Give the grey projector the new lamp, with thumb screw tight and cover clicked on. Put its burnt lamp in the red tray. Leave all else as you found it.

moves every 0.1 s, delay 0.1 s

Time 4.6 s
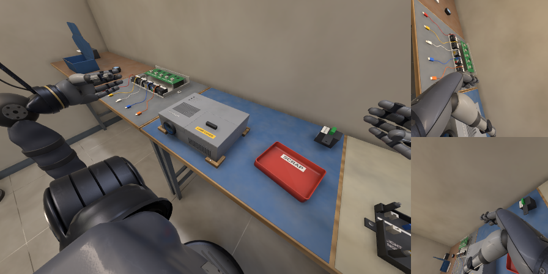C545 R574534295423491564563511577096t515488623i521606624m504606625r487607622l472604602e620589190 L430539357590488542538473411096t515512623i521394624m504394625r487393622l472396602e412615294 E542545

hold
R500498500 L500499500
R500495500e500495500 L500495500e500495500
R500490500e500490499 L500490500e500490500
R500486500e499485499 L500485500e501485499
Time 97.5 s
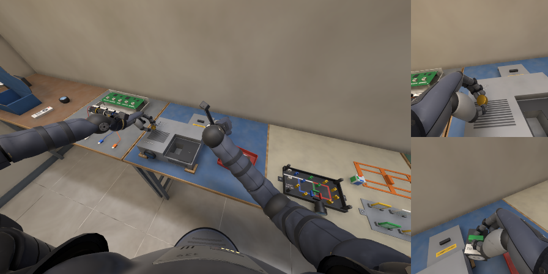C550 R509616366465571560586499552001t517534624i520555626m506545563r490543556l478542551e558621277 L434623369551585510493515401017t514469624i524437626m506438625r490457555l478458551e370559275 E504550

R453500484500481500500e492500500
R452500484500481500500e496495507
R453499485500482501500t505516494e499491513
R454501485499482500500e501489516
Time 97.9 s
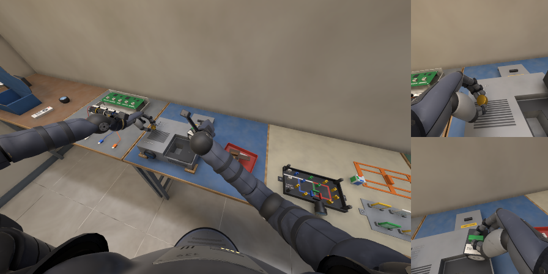C550 R487616358449571548568499573001t517534624i520555626m506545563r490543556l478542551e554620278 L434623369551585510493515401017t514469624i524437626m506438625r490457555l478458551e370559275 E504550

R458506486499481500500e503489515
R464511489500481501500e504493508
R479517494500484501500e508499501
R493518497500489500500e511502498
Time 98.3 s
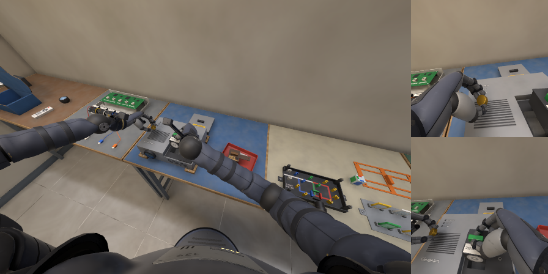C550 R468619352438572531545500589001t518534624i520555626m506545563r490543556l478542551e555616284 L434623369551585510493515401017t514469624i524437626m506438625r490457555l478458551e370559275 E504550

R501511499500495500500
R502503500
hold
hold
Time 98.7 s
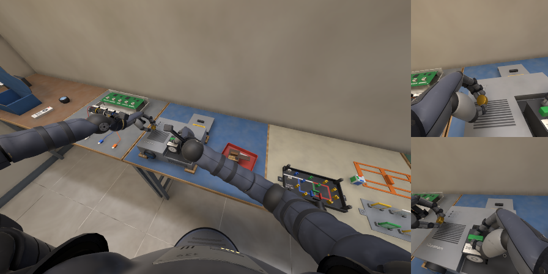C550 R465624351435571525536500593001t519534624i520555626m506545563r490543556l478542551e557617283 L434623369551585510493515401017t514469624i524437626m506438625r490457555l478458551e369559275 E504550

R501502500501501498500
R501503500503503497500
R500504499504503496500
R500504499503503496500
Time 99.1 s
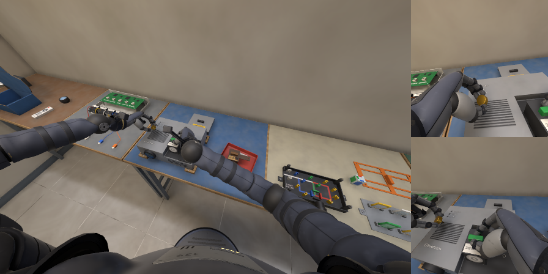C550 R466625351437573528538497593001t519534624i520555626m506545563r490543556l478542551e557617283 L434623369551585510493515401017t514469624i524437626m506438625r490457555l478458551e370559275 E504550

R501504499502502498500
R501504499
R501504500
R500504500
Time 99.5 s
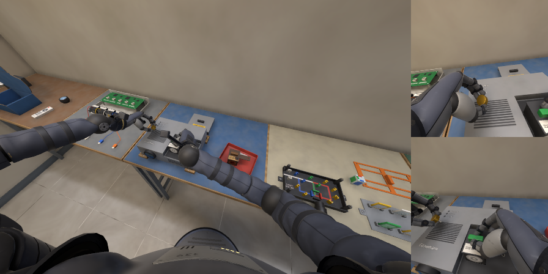C550 R466627351440574532540493591001t519534624i520555626m506545563r490543556l478542551e556618282 L434623369551585510493515401017t514469624i524437626m506438625r490457555l478458551e370559275 E504550

hold
hold
hold
hold
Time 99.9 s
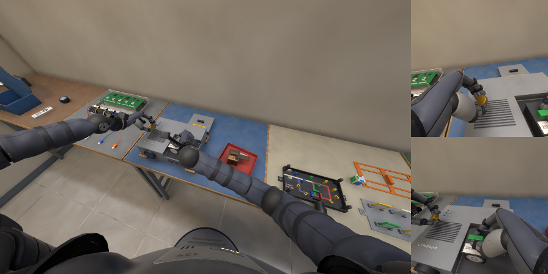C550 R466628351440574532540493591001t519534624i520555626m506545563r490543556l478542551e556618281 L434623369551585510493515401017t514469624i524437626m506438625r490457555l478458551e370559275 E504550

R501508500
R501516500
R501520499e503503496
R500518499
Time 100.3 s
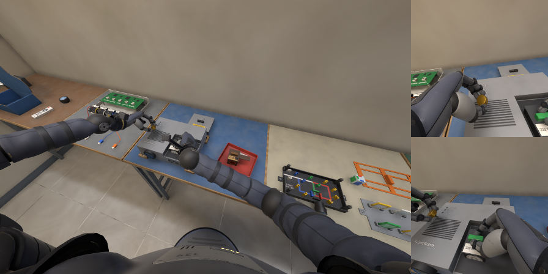C550 R466632351440574532540493591001t519534624i520555626m506545563r490543556l478542551e556619280 L434623369551585510493515401017t514469624i524437626m506438625r490457555l478458551e370559275 E504550

R501515500
R501510500
R501505499
hold
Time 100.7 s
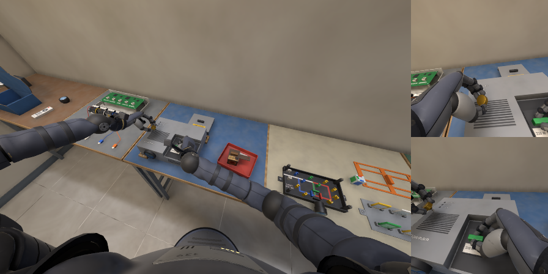C550 R466639351440574532540493591001t519534624i520555626m506545563r490543556l478542551e557620278 L434623369551585510493515401017t514469624i524437626m506438625r490457555l478458551e370559275 E504550

hold
R500501500
Rt502512497i499485494
Rt501504499i500495498
Rt500499500i501501500
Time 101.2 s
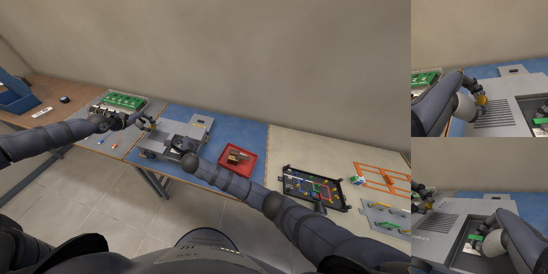C550 R466638351440574532540493591002t519533624i518555626m506545563r490543556l478542551e557620278 L434623369551585510493515401017t514469624i524437626m506438625r490457555l478458551e370559275 E504550

Rt500498500i501502500 Lt502484495m500510495
Rt500497500i500503500
Rt500496500i500504500
R500500500t499491500i499512500m500499505r500498503l500499501
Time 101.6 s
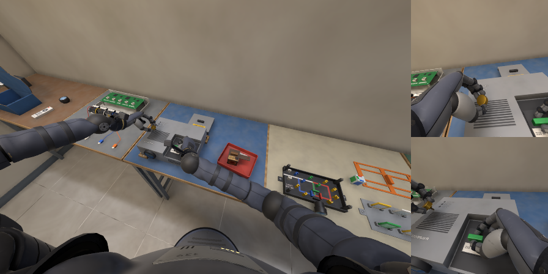C550 R466639351440574532540493591006t519531624i519558626m506545563r490543556l478542551e557620278 L434623369551585510493515401017t514469624i524437626m507438625r490457555l478458551e370559275 E504550

Rt497490500i497510499m500498507l501498505
Rt496490500m500498508r500498507l500499504
Rt495492501i497502500m500500506r500500504l500499503
R501499500t494494500m500501504r500500503l500500502
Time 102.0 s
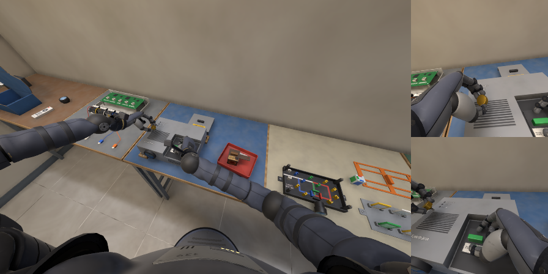C550 R466639351440574532540493591018t518522624i517568625m506543571r490541561l478540555e557620278 L434623369551585510493515401017t514469624i524437626m507438625r490457555l478458551e370559275 E504550

R503491498r500500502
R507481497t495497500r500500502l501500502
R509468499502497499500t500503501m500500501r500500502e511492511
R511462502503493499500t502507501r500500502l500500502 L502499499
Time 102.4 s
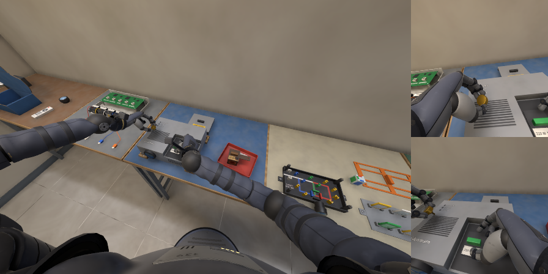C550 R468633350440574532539493592024t512517624i515569626m507544573r490541564l479540557e558620279 L434623369551585510493515401017t514469624i524437626m507438625r490457555l478458551e370559275 E504550

R521473507503490499500 L508500496498497502500
R531489512504488500500t502505500r500499501 L514500493497494504500
R537497514505487500500l501499501e550486503 L519499491496491505500
R543498516505485500500 L529499486494486508500e506513509
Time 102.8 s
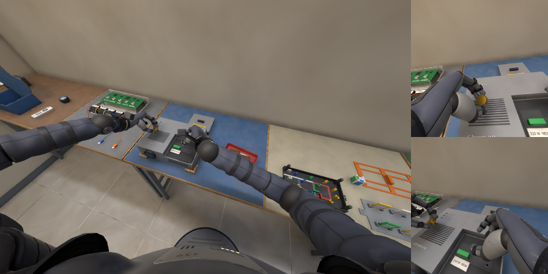C550 R478624353437573526524487596017t515525625i515569626m507543574r490540566l478540559e571616283 L438623367547587510499512401017t514469624i524437626m507438625r490457555l478458551e370559276 E504550

R547499518506483500500 L537498483493481510500
R550500519506483500500 L542497481493478512500
R551500519506483500500 L544497480492478512500
R545500517506485500500e543454505 L540499482492480511500
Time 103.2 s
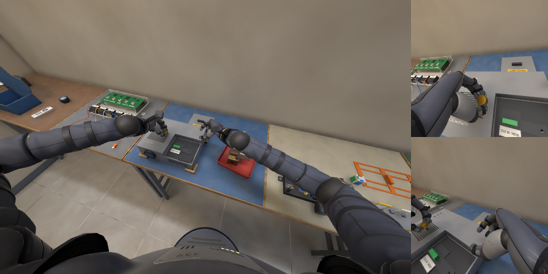C550 R499623361432572516500478598016t515525625i515569626m507543574r490540566l479539560e595604283 L453622359530595512526503404017t514469624i524437626m507438625r490457555l478458551e375565284 E504550

R537500515505487500500e533450510 L534499485493483510500
R531500512504488500500 L529500485494486509500
R524499509503491500500 L522500488495489507500e534500529
R517498507502494500500 L517500491496492505500e528495522
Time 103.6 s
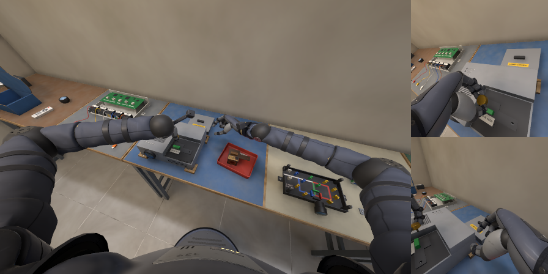C550 R514623367430571508481470594016t515525625i515569626m507543574r490540566l479539560e610583287 L467622352515599508549500413017t514469624i524437626m507438625r490457555l478458551e392570302 E504550

R513499505501495500500 L514500493497493504500
R514500506501496500500e492451518 L513501494497493504500
R516500506501496500500e490460514 L513500494497494504500
R515501505502495500500e490472511 L513500493497494504500
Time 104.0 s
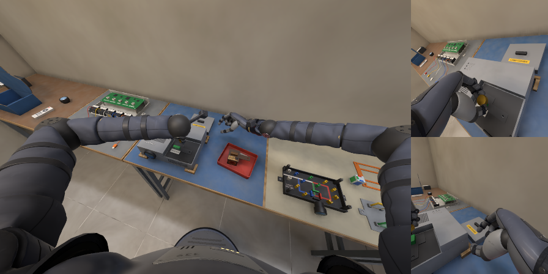C550 R521623370429570505475468591016t515525625i515569626m507543574r490540566l479539560e610562295 L473623349508600505558500419017t514469624i524437626m507438625r490457555l478458551e404570310 E504550

R514502505502494499500e491483508 L514503493497493504500e524499513
R513503505502492500500e491491507 L516512493497492504500e528491515
R511504504503492500500e491496507 L515519493497493504500e529491513
R506505501501495500500e495501504 L509521496498496502500e519494508
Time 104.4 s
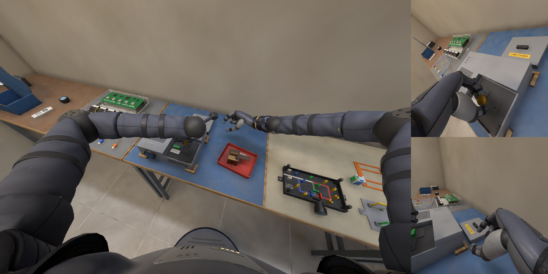C550 R527623372429570500466465587016t515525625i515569626m507543574r490540566l479539560e606552299 L479626346501600501567500426017t514469624i524437626m507438625r490457555l478458551e415568316 E504550

R501501500500498500500 L503516499
L499507499
hold
hold
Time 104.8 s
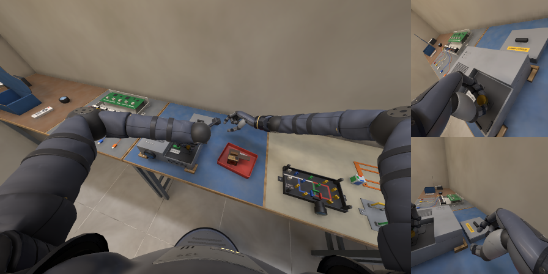C550 R528624372429570499463464586016t515525625i515569626m507543574r490540566l479539560e604552300 L480632345500600500569500427017t514469624i524437626m507438625r490457555l478458551e420567318 E504550

hold
hold
L501503500
L501506499
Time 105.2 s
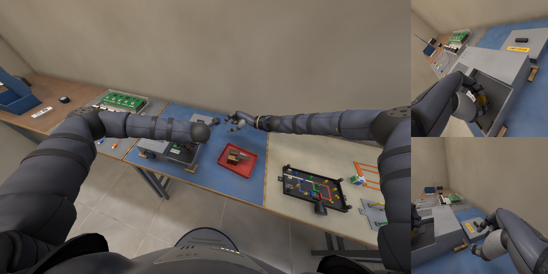C550 R528624372429570499463464586016t515525625i515569626m507543574r490540566l479539560e604552300 L480632345500600500569500427017t514469624i524437626m507438625r490457555l478458551e419567318 E504550

L500506499
L500505499
L500505500
L500504500
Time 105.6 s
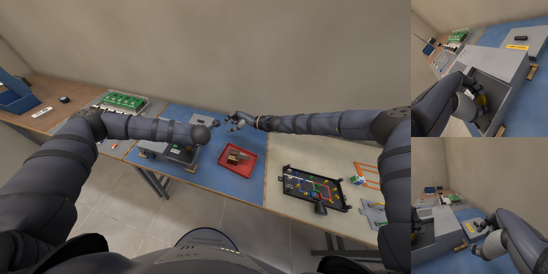C550 R528624372429570499463464586016t515525625i515569626m507543574r490540566l479539560e604552300 L481634345500600500568500427017t514469624i524437626m507438625r490457555l478458551e420569318 E504550

L499503500
L500503501
L500503501
L500503500
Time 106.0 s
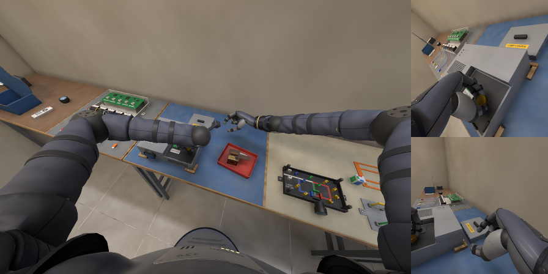C550 R528624372429570499463464586016t515525625i515569626m507543574r490540566l479539560e604552300 L481636345500600500569500427017t514469624i524437626m507438625r490457555l478458551e420570318 E504550

L500503500
L500502500
hold
hold
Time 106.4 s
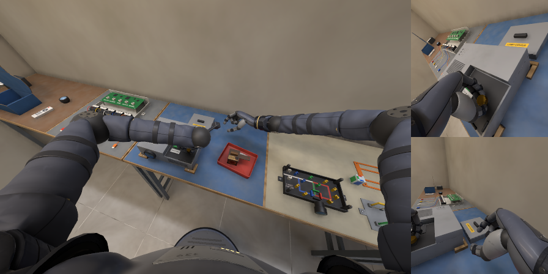C550 R528624372429570499463464586016t515525625i515569626m507543574r490540566l479539560e605552300 L481637345500600500569500427017t514469624i524437625m507438625r490457555l478458551e420570318 E504550

L500501501500523500500e485489497
L500501501500546500500
L500501501500554500500t502482495m499509497e460479487
L500501501500555500500
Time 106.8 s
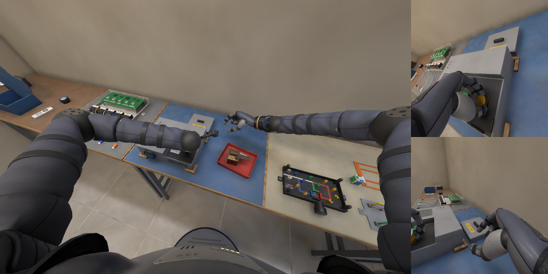C550 R528624372429570499463464586016t515525625i515569626m507543574r490540566l479539560e604553300 L480637346500600500541500409017t514470624i524438625m507438625r490457555l478458551e413567316 E504550

L500501501500555500500e461479481
L500501500500555500500
L500502500500552500500e479474488
L500502500499548499500
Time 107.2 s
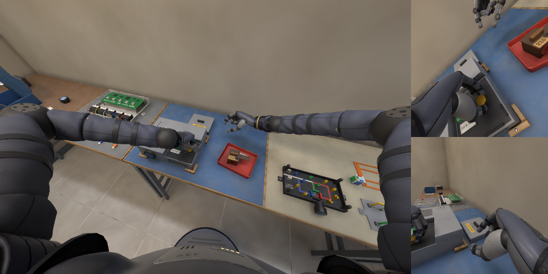C550 R528624372429570499463464586016t515525625i515569626m507543574r490540566l479539560e604553300 L480637345499600500451499413017t514469624i524437625m506438625r490457555l478458551e398557309 E504550

L501501500499536499500
L501501501500521499500
L501501500500513499500
L501501500500510500500
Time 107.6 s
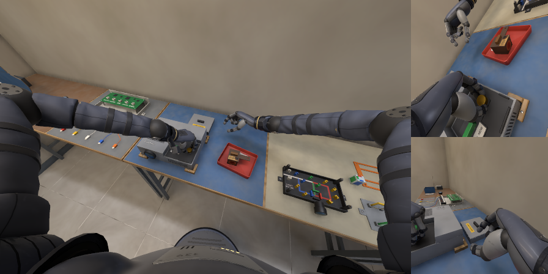C550 R528624372429570499463464586016t515525625i515569626m507543574r490540566l479539560e604553300 L480637345500600500417500444017t514469624i524437625m506438625r490457555l478458551e398545309 E504550

L502502499499509500500e519476508
L501501500500509500500
L500501501500509501500e514486505
L500501501500509501500
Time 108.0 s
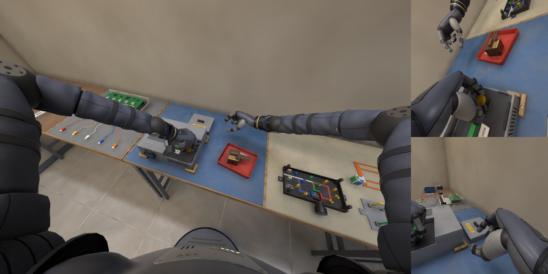C550 R528624372429570499463464586016t515525625i515569626m507543574r490540566l479539560e605552300 L480637345500600500411500454017t514469624i524437625m506438625r490457555l478458551e405535311 E504550

L501501500500509500500
L501501500500510499500
L501501500499510499500
L501501500499511500500t500482494
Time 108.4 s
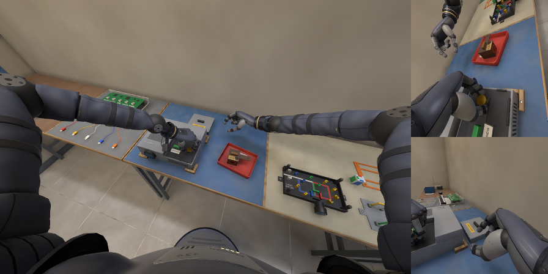C550 R528624372429570499463464586016t515525625i515569626m507543574r490540566l479539560e605553300 L481637346500600501405500469017t515469624i524437625m506439625r490457555l478458551e401541310 E504550

Re500500501 L501501500500520501500e489537494
L501501500500530500500e493547495
L500501500499536499500e503545499
L500502500499543500500
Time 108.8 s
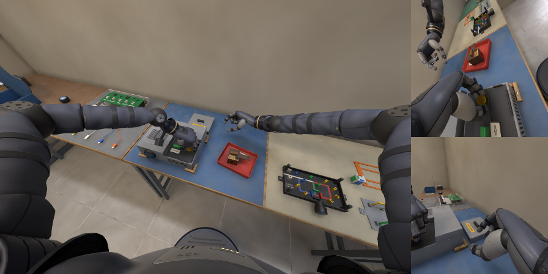C550 R528623372429570499463464586016t515525625i515569626m507543574r490540566l479539560e604552300 L480637346499600501400499497017t515470624i524437625m506439625r490457555l478458551e396555308 E504550

L500501500500550500500
L501501499500554500500t499484494i499507498
L500501499499555501500e548505522
L500501499499555501500
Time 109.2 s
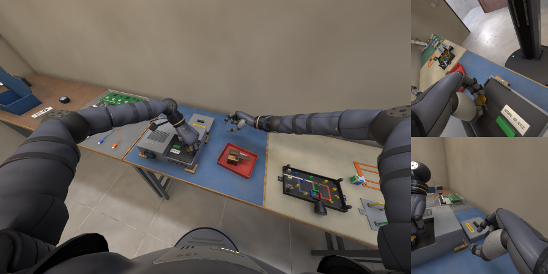C550 R528624372429570499463464586016t515525625i515569626m507543574r490540566l479539560e604552300 L480637346501600501430500571016t515469624i524436625m506438625r490457555l478458551e408566314 E504550

L500501499500555501500e550496517
L499501499500555501500t499485496i499506499m500508497e548491514
L499501500500555501500t500484495i499506498m500508496
L499501500500555501500e532492505
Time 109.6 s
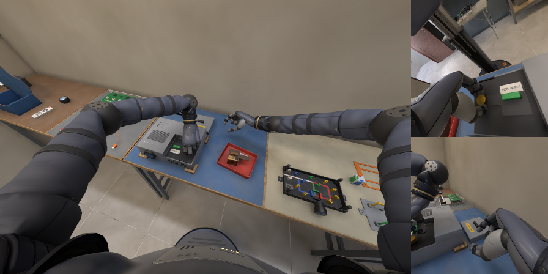C550 R528624372429570499463464586016t515525625i515569626m507543574r490540566l479539560e604552300 L480638346501600500506500600017t514469624i524437626m506438625r490457555l478458551e429565321 E504550

L499501500500553501500t500483495
L498500500500534501500
L498500500500512501500t500485495i499505499m500508497
Lt501483495
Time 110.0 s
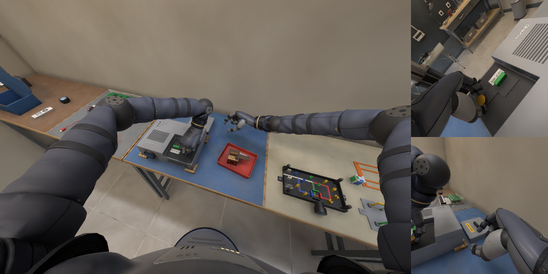C550 R528624372429570499463464586016t515525625i515569626m507543574r490540566l479539560e604552300 L480637346500600500562500578017t513470624i524437625m506438625r490457555l478458551e439562323 E504550

L499500500500500500500
hold
L499500500500500500500t502483495
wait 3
L499500500501498500500t502485496
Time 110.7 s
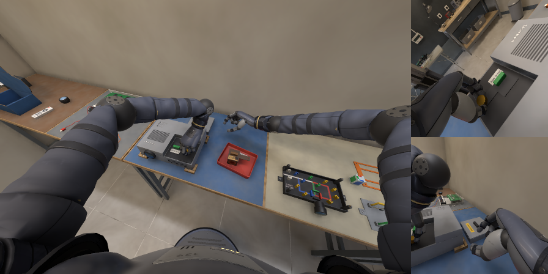C550 R528624372429570499463464586016t515525625i515569626m507543574r490540566l479539560e604552300 L480637346500600499563501577017t513469624i524437625m506438625r490457555l478458551e439562323 E504550

L499501500501493500500t501493498i500502499m500504498
L498501500500475500500t500501500i500499500m500499500
L499501500500455499500t500502500i500498500m500498500e482508498
L499501500500446499500t501503500i500497500m500497500
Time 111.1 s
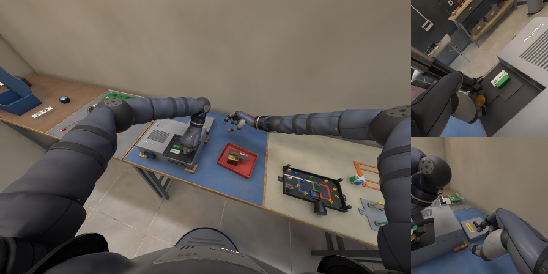C550 R528624372429570499463464586016t515525625i515569626m507543574r490540566l479539560e604552300 L480637346500600500549500587018t512470624i524437625m506437625r490457555l478458551e438563323 E504550

L499500500500445500500t501503500i500496500m500496500
L500499500500445500500t501504500i500495500m500495500r500501502l500501501e460504491
L500499500500445499500t501503500r500502506l501502505
L500499500500445499500t502502500r500502504l500502504e451500483
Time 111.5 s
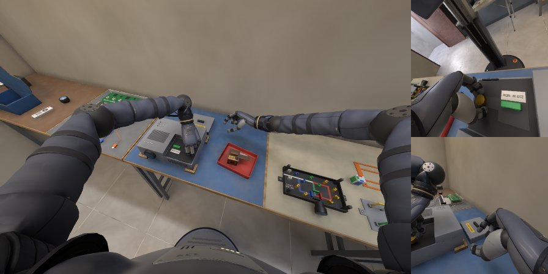C550 R528624372429570499463464586016t515525625i515569626m507543574r490540566l479539560e604552300 L480638346499600500471500596027t513474624i524433625m506432625r490457556l478458551e424566319 E504550

L500500499500445499500r500503504l501502504
L500499500500444499500m501500500r500502504l501501504e454493478
L500499500500446499500
L501498499501454499500l500500503e472481485
